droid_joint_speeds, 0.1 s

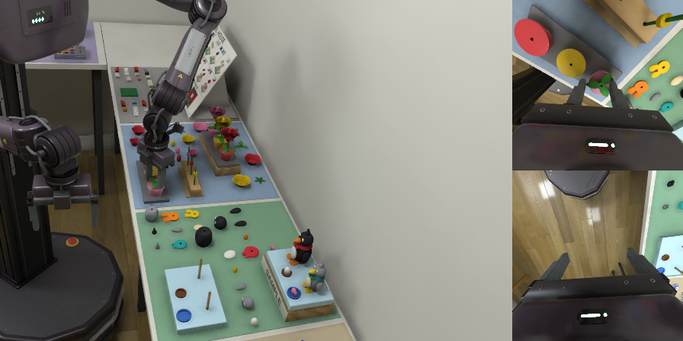R joints -10 2 -2 117 5 -107 43, 390 -224 174, 0 0 -100, 71 71 0, 110. L joints 72 33 -119 101 -53 -22 53, 350 136 59, 0 0 -100, 98 -20 0, 44. Torso joints 876. Base. Camera 1048 -773 975, -32 74 -59, 85 49 16

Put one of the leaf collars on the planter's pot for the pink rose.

[0.00, 0.00, 0.00, -0.01, 0.00, 0.00, 0.00, 0.00, -0.01, -0.02, 0.00, -0.02, 0.01, 0.00, 0.00, 0.46, 0.000, 0.000, 0.000, 0.00]
